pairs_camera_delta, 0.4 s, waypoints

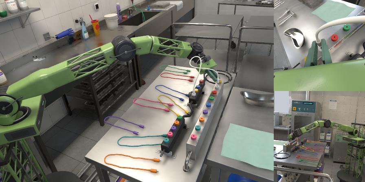R 478 -60 1260, 49 79 -38, -86 35 -37, 13. Base. Camera 829, -12 -84 -53

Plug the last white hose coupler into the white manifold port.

position x=+3 y=+14 z=+11 rotation rx=+0.6 ry=-0.1 rz=-0.1 grip=-13 | base forward=+0 left=+0 turn_left=+0.0
